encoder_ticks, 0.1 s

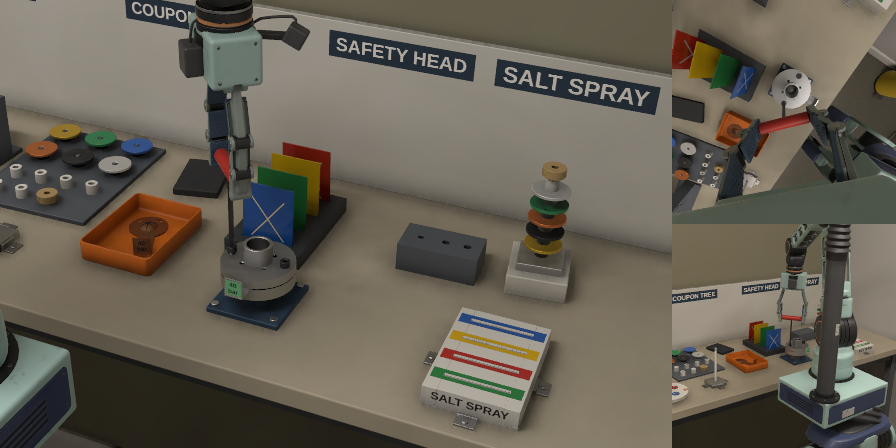R joints 18 6 -2 114 0 59 -153, 401 -134 188, 1 0 -100, -73 -68 0, 78. Torso joints 347. Base. Camera -578 -643 775, 80 30 -52, 37 -93 3
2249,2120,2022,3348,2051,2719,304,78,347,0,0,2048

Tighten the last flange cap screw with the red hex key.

2244,2120,2017,3348,2051,2720,375,68,347,0,0,2048
